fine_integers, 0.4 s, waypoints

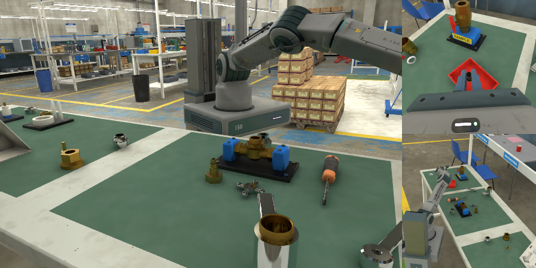R 884 -70 91, 66 -38 -64, -50 -87 0, 11. Base. Camera 964 -731 325, -80 51 -32, 54 84 -4
88372,-6985,9055,25751,-6933,11981,1056,0,0,0

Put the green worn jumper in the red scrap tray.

88292,-6926,7871,25748,-6937,11986,0,-20,-2,-3
